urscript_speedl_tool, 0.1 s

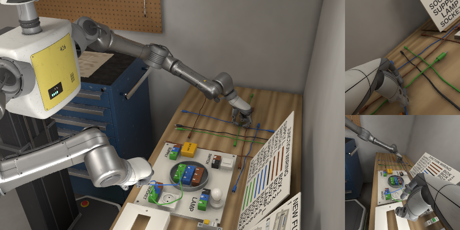R -139 724 728, -22 93 28, 80 0 61, 14, tips 15 29 134, 16 71 135, 7 47 80, -11 43 71. L 295 968 1333, 0 100 0, -91 0 42, 6, tips 17 -35 123, 18 -67 124, 7 -47 80, -11 -43 72. Base. Camera 966, -2 56 83, 100 3 0

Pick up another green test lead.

speedl(in_tool([0.000, 0.000, 0.000, 0.00, 0.00, 0.00]), a=5) # right
rq_move(222) # right
set_thumb([0.000, 0.000, 0.000]) # right
set_index([0.000, 0.000, 0.000]) # right
set_middle([0.000, 0.000, 0.000]) # right
set_ring([0.000, 0.000, 0.000]) # right
speedl(in_tool([-0.002, -0.001, 0.018, 0.00, 0.00, 0.00]), a=5) # left
rq_move(240) # left
set_thumb([0.000, 0.000, 0.000]) # left
set_index([0.000, 0.000, 0.000]) # left
set_middle([0.000, 0.000, 0.000]) # left
set_ring([0.000, 0.000, 0.000]) # left
set_base([0.000, 0.000, 0.00])
